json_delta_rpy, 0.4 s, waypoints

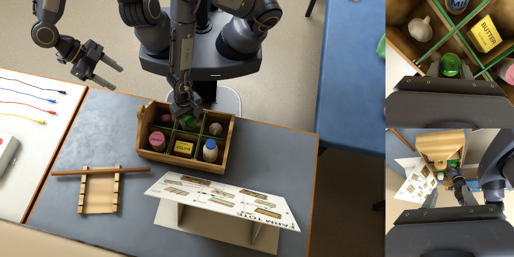R 317 -256 1107, 13 69 -71, -98 18 0, 60. L 337 -31 848, 20 13 -97, 58 -82 1, 46. Base. Camera 860 35 1892, -43 -5 -90, -5 100 -3

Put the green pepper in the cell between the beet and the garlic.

{"right": {"position": {"x": -0.1, "y": 0.1, "z": 0.0}}, "left": {"position": {"x": 0.2, "y": 0.3, "z": -9.8}, "rotation": {"roll": 0.1, "pitch": 0.1, "yaw": -0.5}, "grip": 0.54}, "base": {"forward": 0.1, "left": 0.0, "turn_left": 0.0}}
